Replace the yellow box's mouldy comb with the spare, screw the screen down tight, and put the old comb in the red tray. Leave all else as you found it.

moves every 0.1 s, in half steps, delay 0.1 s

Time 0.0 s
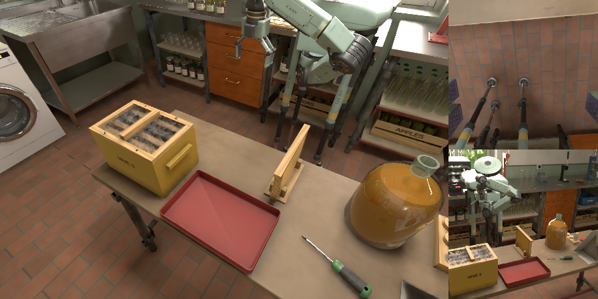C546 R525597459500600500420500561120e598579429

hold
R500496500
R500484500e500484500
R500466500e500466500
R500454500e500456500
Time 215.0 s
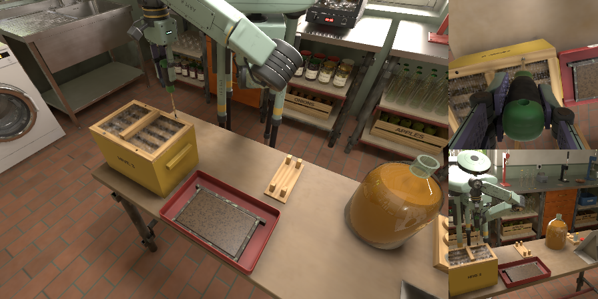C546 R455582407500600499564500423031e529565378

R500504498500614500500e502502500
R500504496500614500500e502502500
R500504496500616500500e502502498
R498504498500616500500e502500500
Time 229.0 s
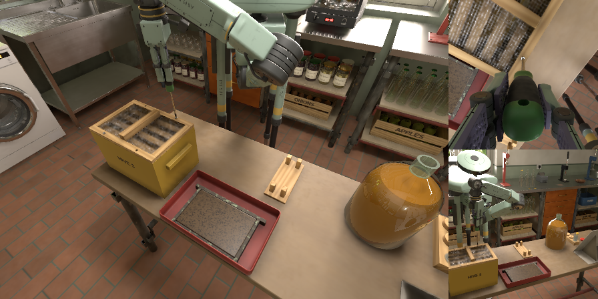C546 R454581407502600501503499600031e530560381

R500500498500388502500e517484513
R502498498500388500500e508498501
R502498498500386500500e504502498
R502500498500388500500e504502500
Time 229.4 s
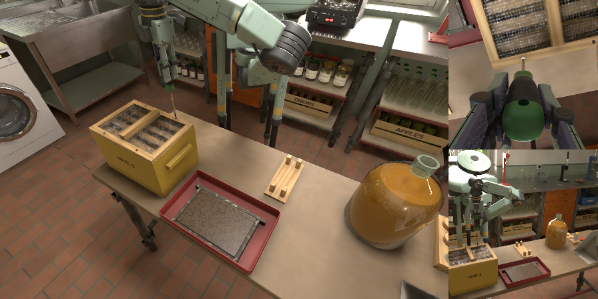C546 R455581407501600501423500564031e534557383

R502500500500388500500e504502500
R502500502500386500500e502502498
R502500502500386500500e504500500
R502500500500386500500e504498502
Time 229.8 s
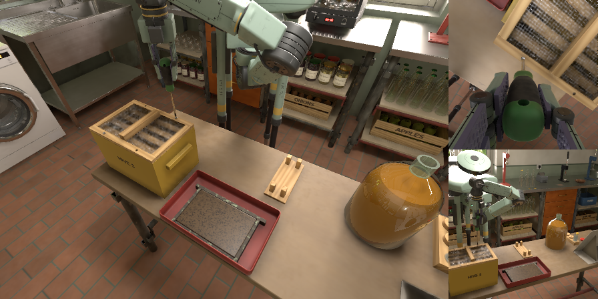C546 R455581407500600501400500495031e535557383

R502500500500386500500e502502500
R500500502500388500500e500500500
R500500502500388500500e502496504
R500498502500388500500e500500500
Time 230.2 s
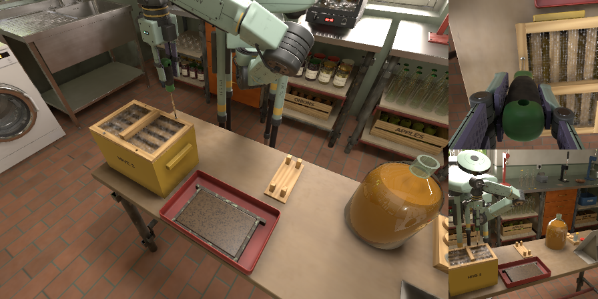C546 R455581407499600500448500414031e535557383

R502500502500384500500e500500500
R500500502500388500500e498500498
R498500502500388500500e496498500
R498500502500386500500e494502498
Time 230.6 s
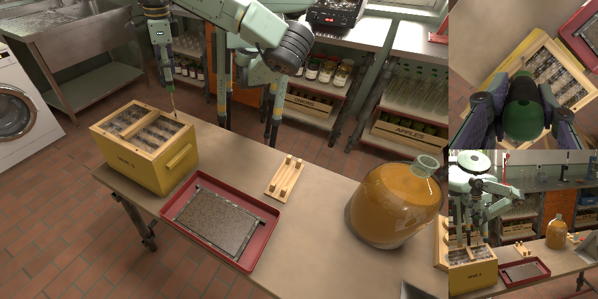C546 R456581407499600499532500405031e535557384

R500500502500386500500e503490508
R498498500500388500500e505486512
R498498500500390500500e500492506
R498500500500388500500e496498500
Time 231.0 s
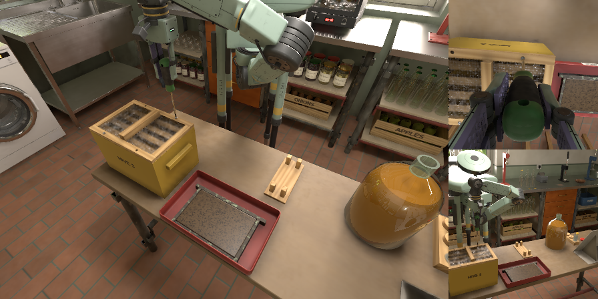C546 R455581407500600498593500463031e535555385

R498502500500396500500e496502496
R500508500500436500500e493512490
R500512500500486500500e491522483
R498508500500544500500e476540472
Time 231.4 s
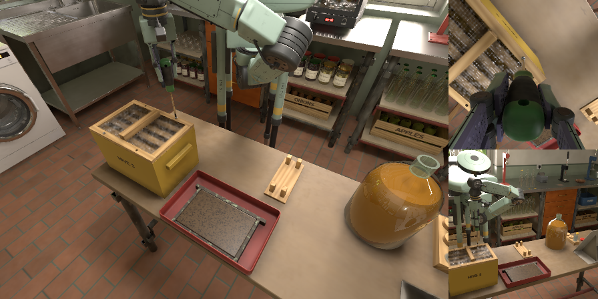C546 R455582408501600499595500532031e534556384

R498506500500592500500
R500508498502610500500e474544472
R500506498502614500500e493522486
R502506500502614502500e502510494
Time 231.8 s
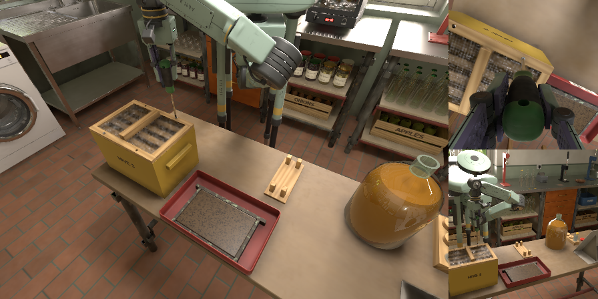C546 R455583408500600498597499477031e528564378

R502506500500616500500e504508496
R500506498500614500500e504506498
R500506496502614500500e504506498
R500506496502614500500e504506496
